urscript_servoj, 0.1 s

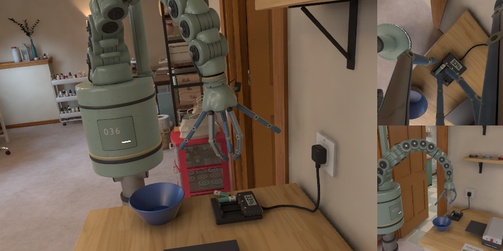R joints -19 17 -16 18 34 17 35, 432 348 139, -2 13 -99, 98 -18 -5, 29, tips 0 -25 192, 138 -45 166, 11 15 192, -11 15 192, -138 -45 166. Torso joints 325. Camera 1218 210 488, -95 4 -31, 8 99 -11
servoj([-0.3305, 0.3004, -0.2865, 0.3216, 0.5958, 0.2943, 0.6060])
rq_move(214)
set_thumb([0.000, -0.025, 0.192])
set_index([0.138, -0.045, 0.166])
set_middle([0.011, 0.015, 0.192])
set_ring([-0.011, 0.015, 0.192])
set_little([-0.138, -0.045, 0.166])
set_torso([0.325])

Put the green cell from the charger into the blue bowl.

servoj([-0.2328, 0.3549, -0.3651, 0.2464, 0.4121, 0.3372, 0.8276])
rq_move(235)
set_thumb([0.000, -0.013, 0.188])
set_index([0.135, -0.044, 0.168])
set_middle([0.004, 0.005, 0.188])
set_ring([-0.004, 0.005, 0.188])
set_little([-0.135, -0.044, 0.168])
